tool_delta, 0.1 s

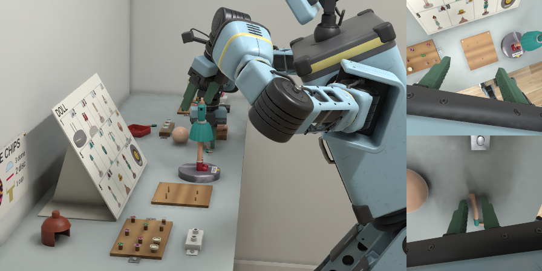R 36 644 2017, 0 100 -1, 99 0 13, 24. L 0 383 1538, -33 91 26, 59 -1 81, 80. Base. Camera 657, 1 29 96, 100 -4 0

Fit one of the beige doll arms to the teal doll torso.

R500500500500500500479 L500500500 B500500500
